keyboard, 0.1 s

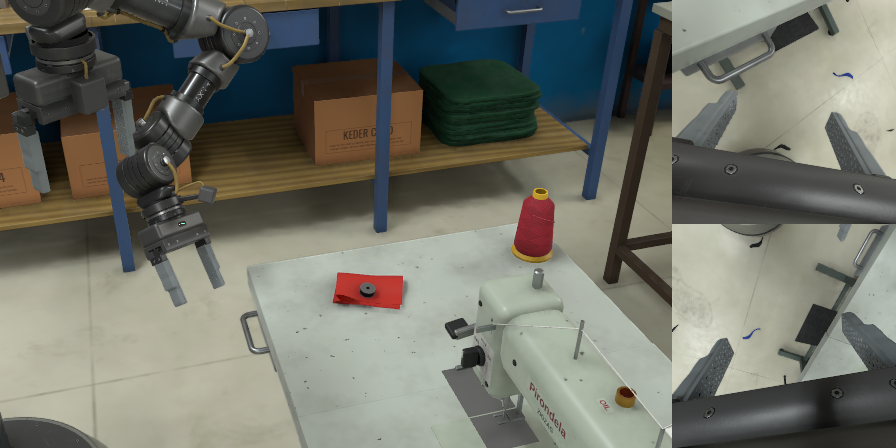R -298 433 851, 0 100 0, 64 0 77, 110. L -226 769 1059, 40 79 -47, -47 -26 -84, 90. Camera 885, 0 52 85, 100 0 0

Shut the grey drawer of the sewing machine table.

L> r3
